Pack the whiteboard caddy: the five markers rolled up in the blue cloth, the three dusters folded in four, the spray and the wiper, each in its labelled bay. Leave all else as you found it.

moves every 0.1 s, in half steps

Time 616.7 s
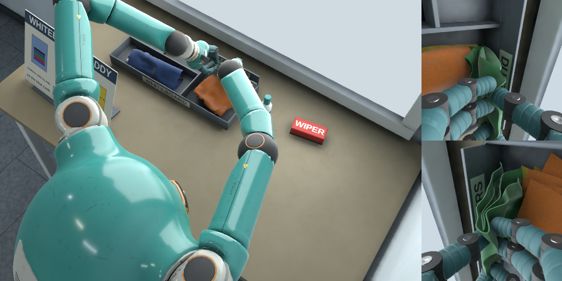C558 R529787494509576564457561434000t500492645i512507645m488505648e536728385 L513787504550577538543439566000t500508645i512496646m488496646e420703479

R488510481495500503500 L486510480495500503500
R491506485495500503500 L489506485495500503500
R494502490 L494502492
R499500496
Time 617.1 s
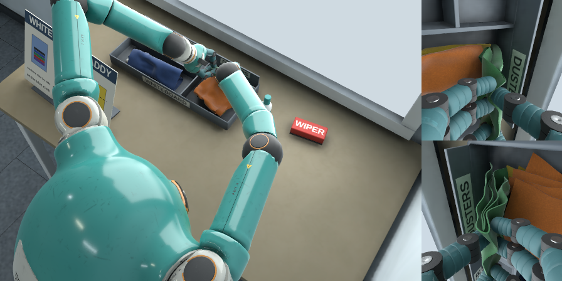C558 R528788491508578562456559432000t500492645i512507645m488505648e538727384 L511788502549579536544441568000t500508645i512496646m488496646e419703479

hold
hold
R497504495498500501500 L497504495498500501500
R492506490495500503500 L492506490497500503500
R491510487495500505500 L489508485495500505500
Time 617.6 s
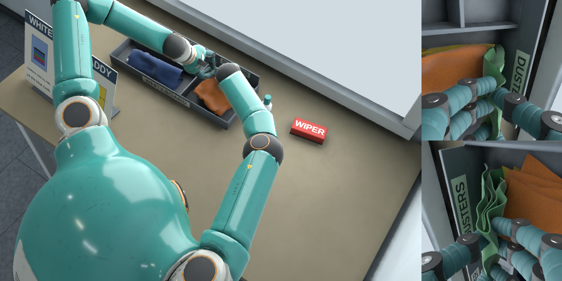C558 R527789490507579561455557431000t500492645i512507645m488505648e538727384 L510789501548580535545443568000t500508645i512496646m488496646e419703478

R489512485492500506500 L488512483492500506500
R488514483490500506500 L487514485490500506500
R490514483490500506500 L489514485490500506500
R491516487492500506500 L493516488492500506500
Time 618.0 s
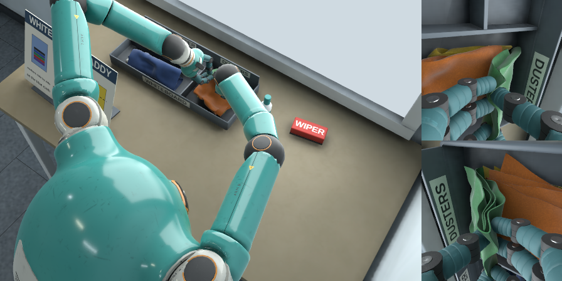C558 R524792486503583556453551428000t500492645i512507645m488505648e539728383 L508792497545584530548449572000t500508645i512496646m488496646e418703478

R492518490492500506500 L494516490492500506500
R494518490492500506500 L494518492492500506500
R496518493493500504500 L496518493495500505500
R498520493495500503500 L495518495495500505500
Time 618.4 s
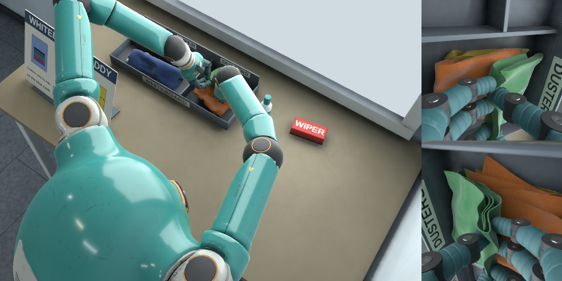C558 R523796484500586551451544425000t500492645i512507645m488505648e538730384 L506796495541588525550455574000t500508645i512496646m488496646e420703479

R497520495495500503500 L497518497495498505500
R499516498495500503500 L499516498495500503500
R500510498497500503500 L499512498498500501500
R500506498
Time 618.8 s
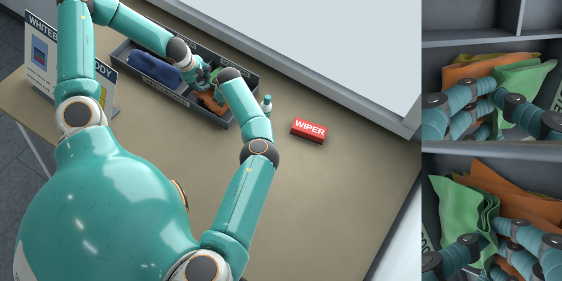C558 R522800483497587549450541424000t500492645i512507645m488505648e537733384 L506799494539589523551459576000t500508645i512496646m488496646e422704479

L500502500
hold
hold
hold
R499504496498500501500 L499504496495500503500
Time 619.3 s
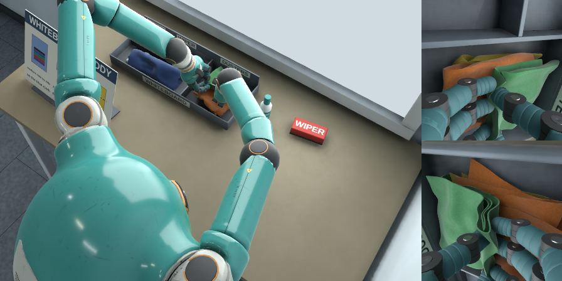C558 R522800483497587549450541424000t500492645i512507645m488505648e537733384 L506799494539589523550459576000t500508645i512496646m488496646e422704479

R496508493493500504500 L496506493493500504500
R494508492492500506500 L494508492492500506500
R494506492492500506500 L494508492492500506500
R495504495
